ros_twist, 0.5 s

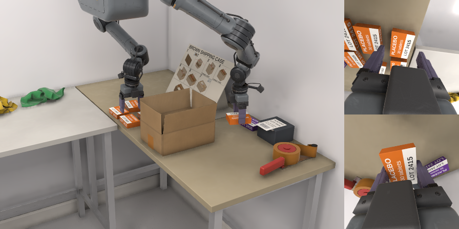R 463 -238 117, 7 2 -100, 39 92 4, 65. L 138 151 90, 1 14 -99, -100 7 0, 80. Base. Camera -787 -1671 972, 49 77 -41, 85 -53 1

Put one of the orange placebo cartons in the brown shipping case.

right_twist: {linear: {x: -0.010, y: 0.010, z: 0.075}, angular: {x: 0.15, y: -0.06, z: -0.69}}
right_gripper: {position: 0.064}
left_twist: {linear: {x: 0.000, y: 0.000, z: 0.000}, angular: {x: 0.00, y: 0.00, z: 0.00}}
left_gripper: {position: 0.080}
cmd_vel: {linear: {x: 0.000, y: 0.000}, angular: {z: 0.000}}
